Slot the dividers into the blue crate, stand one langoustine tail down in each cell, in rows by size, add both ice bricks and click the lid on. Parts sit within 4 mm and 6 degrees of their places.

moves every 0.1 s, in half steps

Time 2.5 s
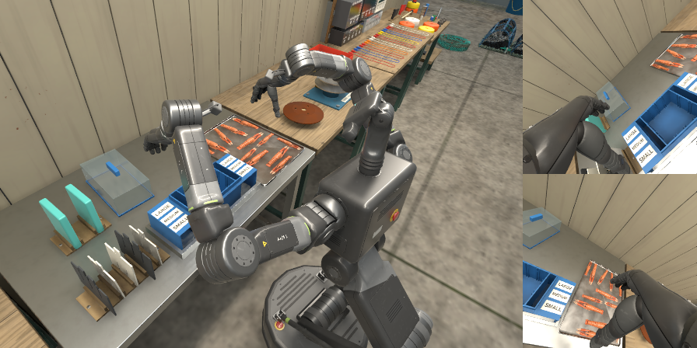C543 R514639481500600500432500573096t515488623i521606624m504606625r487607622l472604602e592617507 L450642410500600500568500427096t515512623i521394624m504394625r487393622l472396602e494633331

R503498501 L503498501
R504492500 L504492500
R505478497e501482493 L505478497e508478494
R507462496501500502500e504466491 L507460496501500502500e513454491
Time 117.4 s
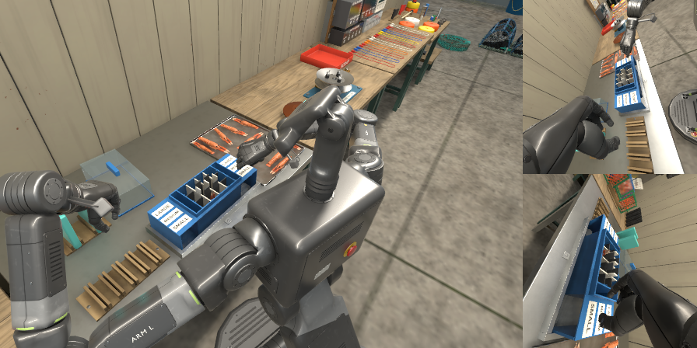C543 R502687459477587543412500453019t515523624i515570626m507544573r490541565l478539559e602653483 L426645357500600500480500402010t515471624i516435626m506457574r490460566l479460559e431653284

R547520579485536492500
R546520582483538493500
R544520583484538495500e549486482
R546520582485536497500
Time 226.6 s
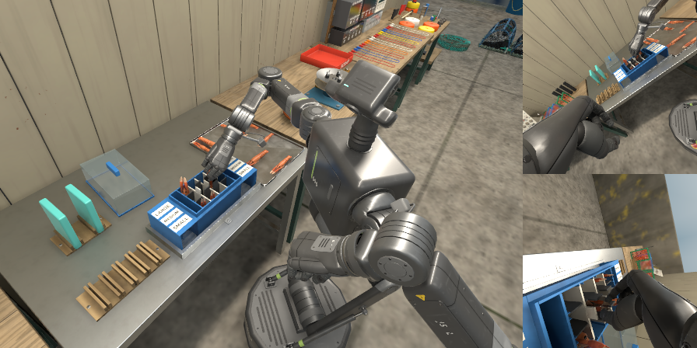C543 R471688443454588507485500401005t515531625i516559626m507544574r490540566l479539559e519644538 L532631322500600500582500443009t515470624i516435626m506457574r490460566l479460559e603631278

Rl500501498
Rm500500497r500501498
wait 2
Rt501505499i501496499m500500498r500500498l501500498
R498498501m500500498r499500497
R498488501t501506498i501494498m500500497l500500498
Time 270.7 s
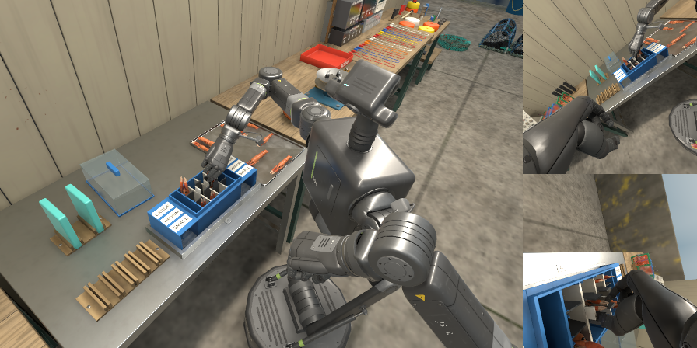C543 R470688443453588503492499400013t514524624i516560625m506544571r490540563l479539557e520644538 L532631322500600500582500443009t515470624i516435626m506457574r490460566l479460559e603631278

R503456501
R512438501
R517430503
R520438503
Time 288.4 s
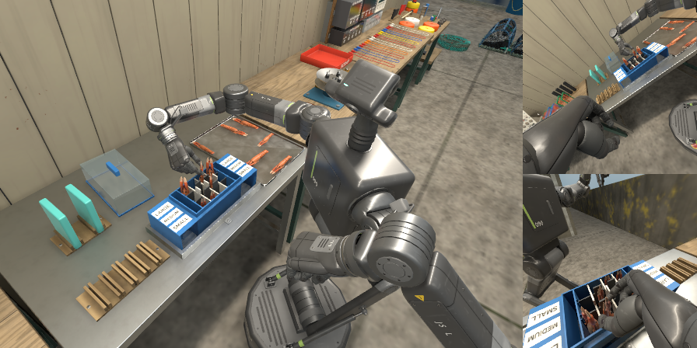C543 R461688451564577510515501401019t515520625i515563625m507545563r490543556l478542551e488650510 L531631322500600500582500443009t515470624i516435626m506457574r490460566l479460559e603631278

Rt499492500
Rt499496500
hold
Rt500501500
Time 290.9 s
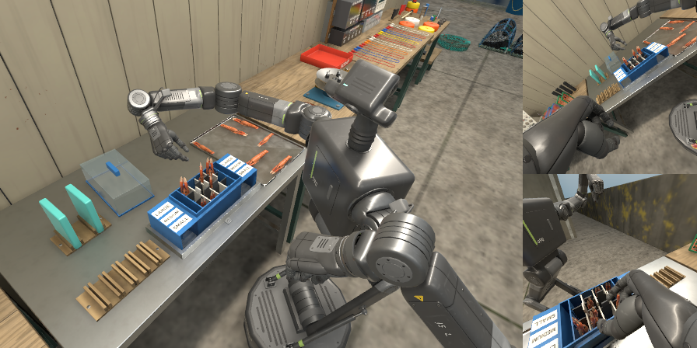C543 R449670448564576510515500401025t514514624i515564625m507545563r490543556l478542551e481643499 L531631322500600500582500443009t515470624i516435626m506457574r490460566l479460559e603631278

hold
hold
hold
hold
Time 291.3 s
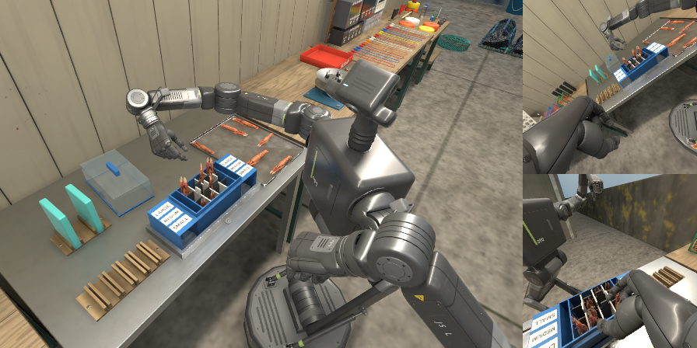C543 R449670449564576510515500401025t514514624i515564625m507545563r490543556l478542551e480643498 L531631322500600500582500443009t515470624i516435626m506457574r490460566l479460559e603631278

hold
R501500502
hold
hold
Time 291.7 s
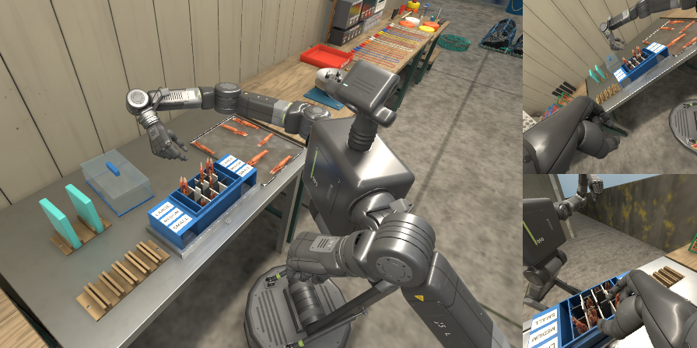C543 R449670449564576510515500401025t514514624i515564625m507545563r490543556l478542551e481643498 L531631322500600500582500443009t515470624i516435626m506457574r490460566l479460559e603631278

hold
hold
hold
hold
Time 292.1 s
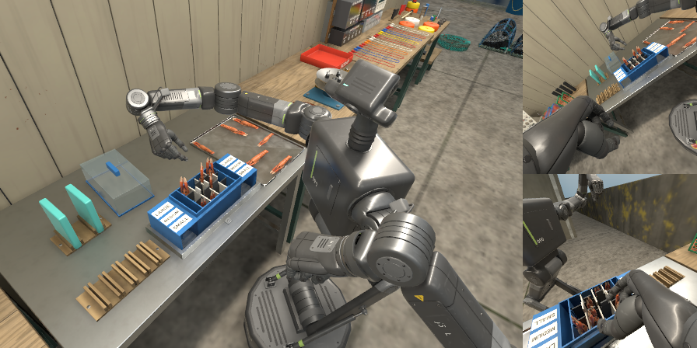C543 R449670449564576510515500401025t514514624i515564625m507545563r490543556l478542551e481643498 L531631322500600500582500443009t515470624i516435626m506457574r490460566l479460559e603631278

hold
hold
hold
hold
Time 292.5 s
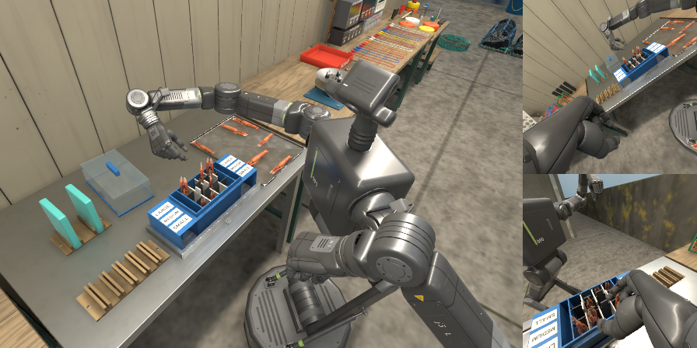C543 R449670449564576510515500401025t514514624i515564625m507545563r490543556l478542551e481643498 L531631322500600500582500443009t515470624i516435626m506457574r490460566l479460559e603631278

B498497494
B492492481
B484484463
B478478448
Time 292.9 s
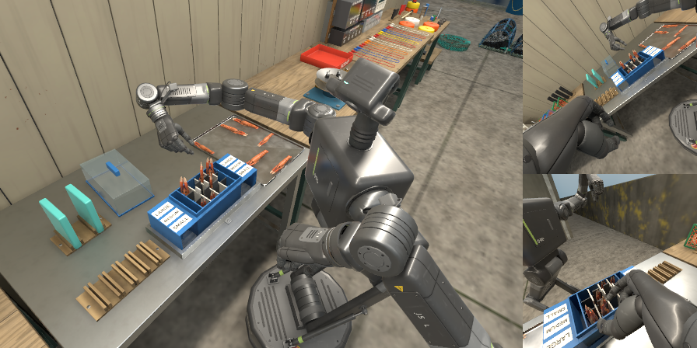C543 R454670462565576506508501400025t514514624i515564625m507545563r490543556l478542551e487643507 L527631329501600501578500438009t515470624i516435626m506457574r490460566l479460559e598631280

B473473437
B470472433
B471472433
B474474439
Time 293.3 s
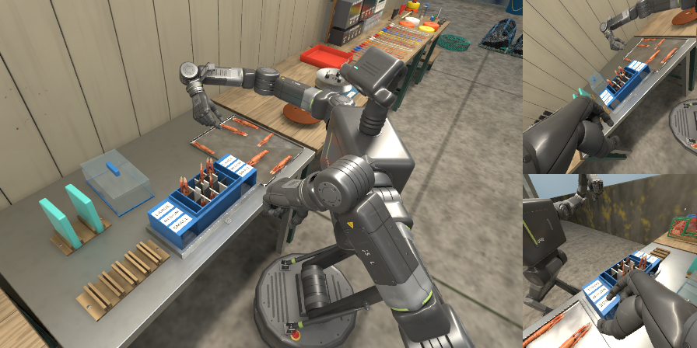C543 R476670501564576492488500401025t514514624i515564625m507545563r490543556l478542551e516643536 L523631356500600500564500424009t515470624i516435626m506457574r490460566l479460559e581631292

B478478448
B484485462
B492493480
hold
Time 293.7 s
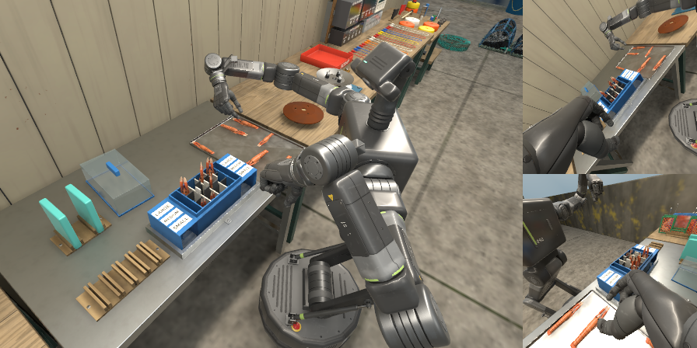C543 R490670516563576486479500402025t514514624i515564625m507545563r490543556l478542551e536643550 L522630369500600500557500418009t515470624i516435626m506457574r490460566l479460559e572631301

hold
hold
hold
hold
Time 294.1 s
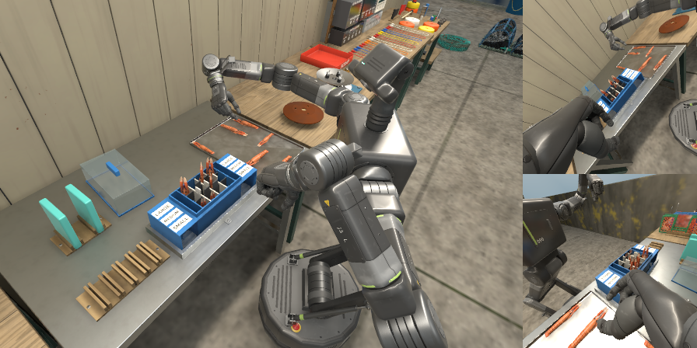C543 R488670515564576487479500402025t514514624i515564625m507545563r490543556l478542551e536643550 L521631367501600500557500418009t515470624i516435626m506457574r490460566l479460559e572631301

hold
hold
hold
R503500501t502503500m500499503r500499502l501499502
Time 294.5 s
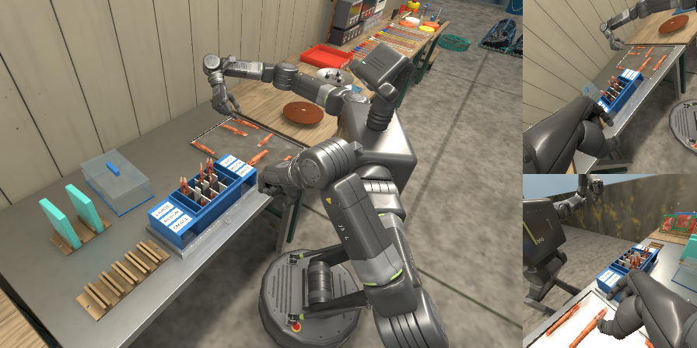C543 R489670515564576487479500402025t514514624i515564625m507545563r490543556l478542551e536643550 L521631367500600500557500418009t515470624i516435626m506457574r490460566l479460559e572631301

R519512502500494500500t502509500m499498512r500497510l500497509
R537524506500486500500t501514500
R548530507500476500500t500506499i500496499m500500507l500499506
R551530508499468503500t501513497i502486496m500501500r500501500l501500500
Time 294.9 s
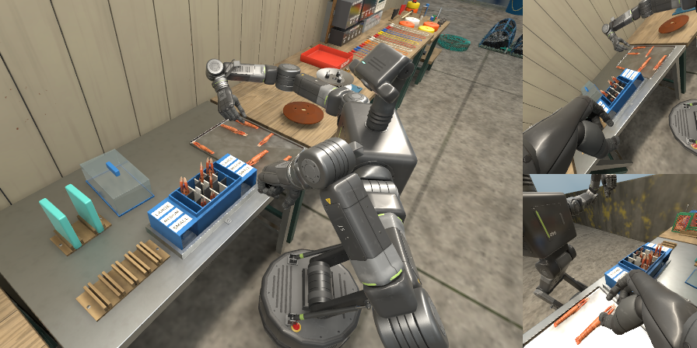C543 R496675516565576494491500400012t515525624i515562625m506543574r490540566l478539560e539645553 L521631367500600500557500418009t515470624i516435626m506457574r490460566l479460559e572631301

R550532506499462503500t500503500i500501500m500500501r500500501l501500500
R549534504500460500500t500507499i500497499m499500500r501500500e508498507
R549534504500460500500t501514497i502491497m500500498r500500498l500501498e508486507
R550532506501460502500t499498500i499504501m500500501r500500501l500500501e509484509
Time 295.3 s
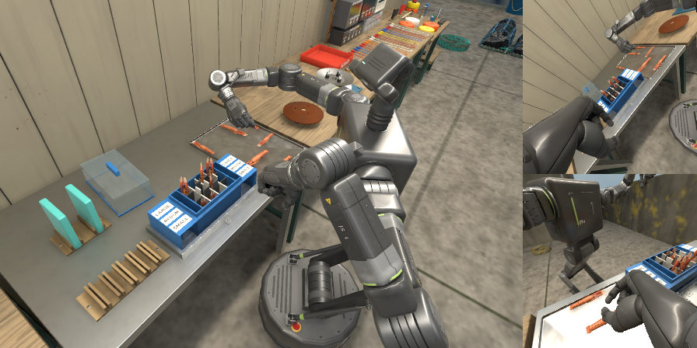C543 R506683518563577512519500402000t516537622i517553622m506544572r490541564l479539558e541645555 L521631367500600500557500418009t515470624i516435626m506457574r490460566l479460559e572631301

R548532507499460503500t499495502i498508503m500500501l500500501e505490506
R544538511498460501500i498511503r500500502e505492504
R534540519498462501500e497488499
R523544524500462500500e495488496
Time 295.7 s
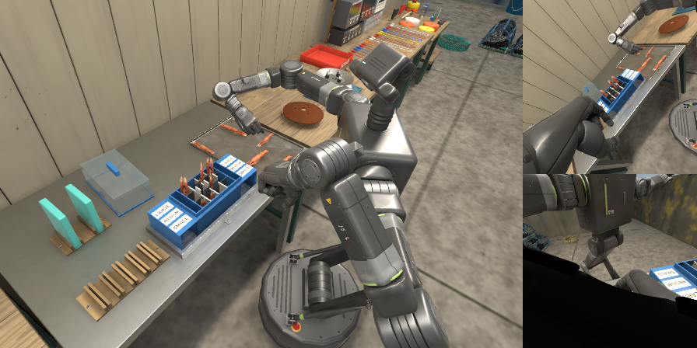C543 R514691521556578529546500411009t515529625i515563625m506544574r490540566l479539560e542643556 L521631367500600500557500418009t515470624i516435626m506457574r490460566l479460559e572631301

R510544529501460502500e485488488
R503546532498460501500e480490483
R499546534498460501500e480496483
R499546534498460501500e483494484
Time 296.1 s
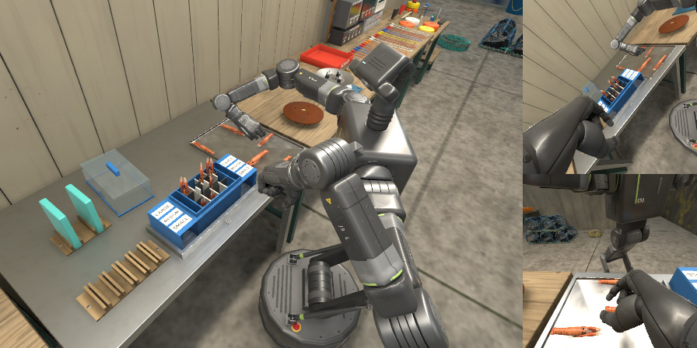C543 R514700528546578543569500427010t515529625i515564625m506544574r490540566l479539560e539641553 L521631367500600500557500418009t515470624i516435626m506457574r490460566l479460559e572630301

R500548531499460503500e480496483
R500548527499464503500e483494484
R501550520498472501500e483502484
R502546513500482500500e486508487
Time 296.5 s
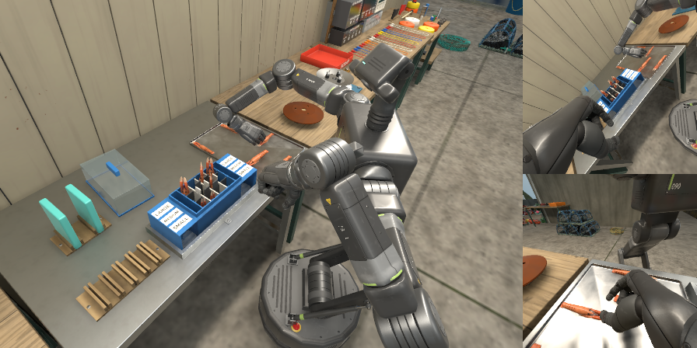C543 R514711534534579551583499445010t515529625i515564625m506544574r490540566l479539560e536641550 L521631367500600500557500418009t515470624i516435626m506457574r490460566l479460559e572631301

R501530506e491508491
hold
hold
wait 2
R502518504498500501500
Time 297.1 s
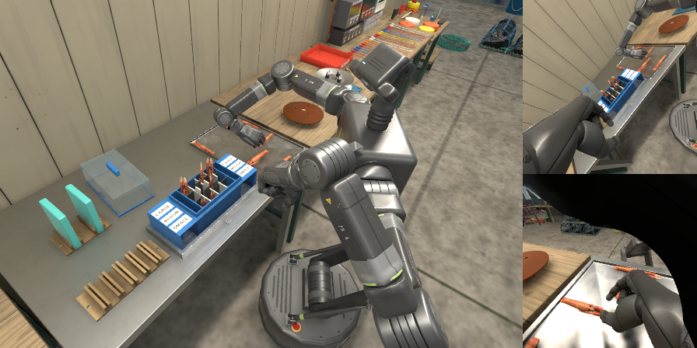C543 R514713534533579552584500446010t515529625i515564625m506544574r490540566l479539560e535642549 L521631367500600500557500418009t515470624i516435626m506457574r490460566l479460559e572631301

R503538505
R503546505
R499540503
R501526502
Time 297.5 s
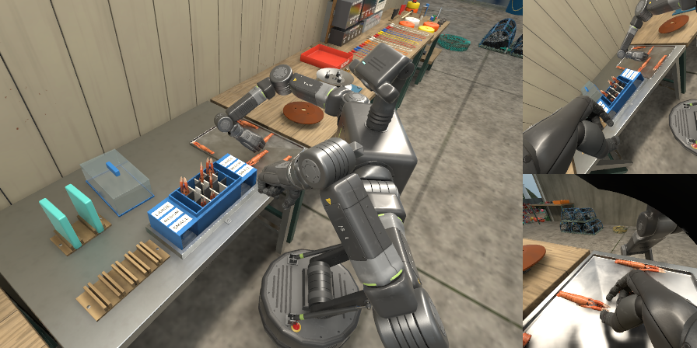C543 R514721535533579552584500446010t515529625i515564625m506544574r490540566l479539560e534647548 L521631367500600500557500418009t515470624i516435626m506457574r490460566l479460559e572631301

hold
hold
R501500502
hold
Rt499507499i500496500
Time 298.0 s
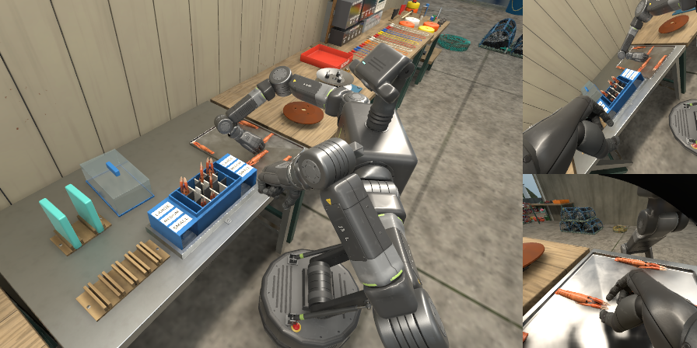C543 R514723535533579552584500446009t516529625i515564625m506544574r490540566l479539560e534647547 L521631367500600500557500418009t515470624i516435626m506457574r490460566l479460559e572631301

hold
Rt499506500i500496500
Rt500504500i501495500
Rt500501499i501497499
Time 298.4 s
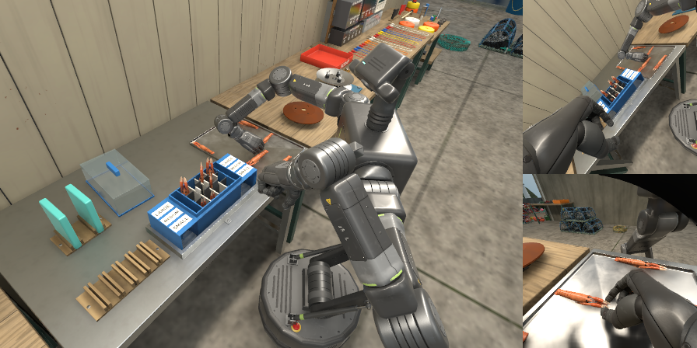C543 R514723535533579552584500446002t515534625i516560626m506543574r490540566l479539560e534647547 L521631367500600500557500418009t515470624i516435626m506457574r490460566l479460559e572631301

Rt500504498i501495498m500500497r500500497l500500498
R502494504496500502500i500497498
R504484507488500508500t500506499i500496499m500500497r500500497l501500497
R507470510480500514500t500505499m500500497r500500497
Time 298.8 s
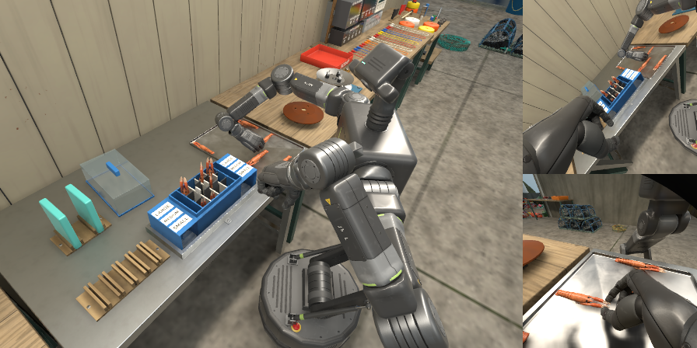C543 R514721535530583548584500446002t515535624i516559625m506544571r490540563l479539557e535646549 L521631367500600500557500418009t515470624i516435626m506457574r490460566l479460559e572631301

R510460515473500518500m500500497l501501498
R511454517468500521500r500501498l500501498e559464551
R512454519465500520500
R511454517465500520500
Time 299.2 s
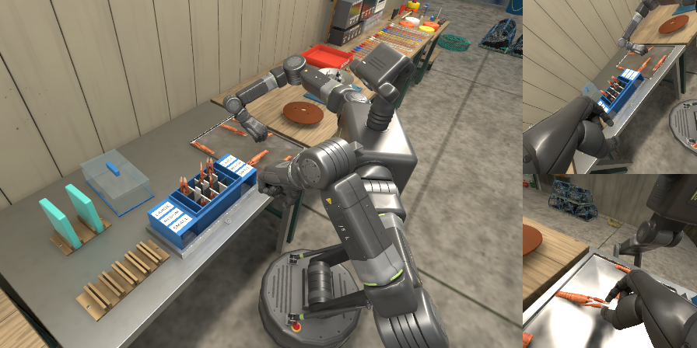C543 R516713538517594528585500447002t515535624i516559625m506544569r490541561l479540555e547640559 L521631367500600500557500418009t515470624i516435626m506457574r490460566l479460559e572630301

R511456517465500520500
R511458517466500522500
R511460517466500522500
R511464517467500519500
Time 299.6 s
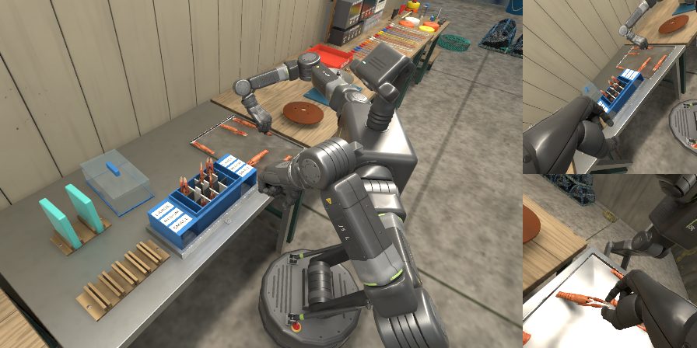C543 R518704540502600504585501447002t515535624i516559625m506544569r490541561l479540555e562638567 L521631367500600500557500418009t515470624i516435626m506457574r490460566l479460559e572631301

R510464515467500519500
R508466516466500522500
R508468516466500522500
R509470513466500522500
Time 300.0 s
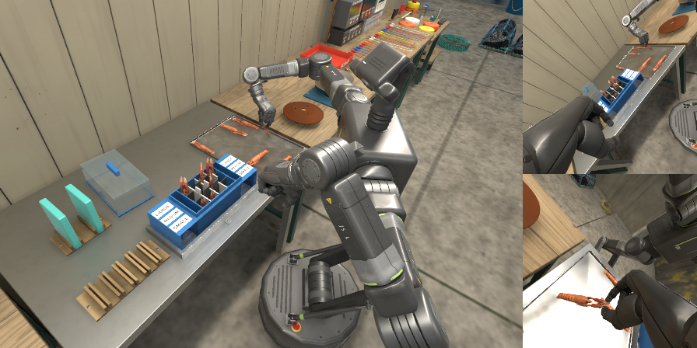C543 R519698542487597480584501447002t515535624i516559625m506544569r490541561l479540555e574639572 L521631367500600500557500418009t515470624i516435626m506457574r490460566l479460559e572631301

R508470512467500519500
R508468512467500519500
R506466512466500522500
R505458504466500522500
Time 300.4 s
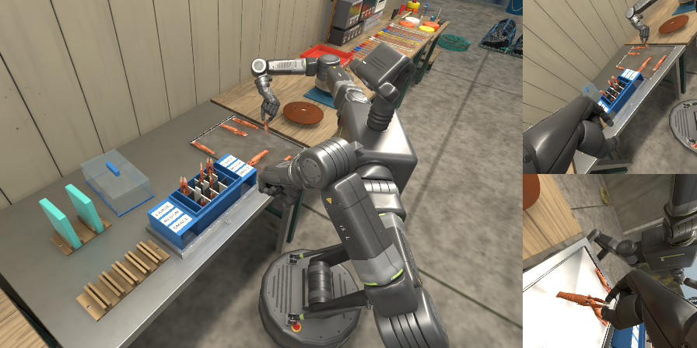C543 R520691544473587458584501446002t515535624i516559625m506544569r490541561l479540555e584641573 L521631367500600500557500418009t515470624i516435626m506457574r490460566l479460559e572631301

R498448487468502521500
R486446460475510517500
R473454426483520511500
R467464405491530505500
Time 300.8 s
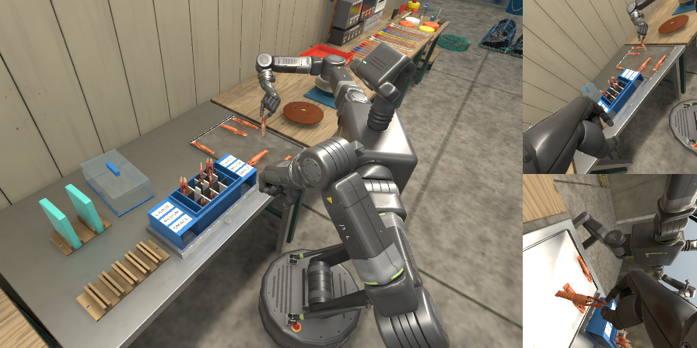C543 R516680533460576449579500439002t515535624i516559625m506544569r490541561l479540555e589641574 L522631368500600500557500418009t515470624i516435626m506457574r490460566l479460559e572631301

R464470399495536503500
R465472401496540505500
R466472403496540505500
R466472403496540505500i501495499m500500499
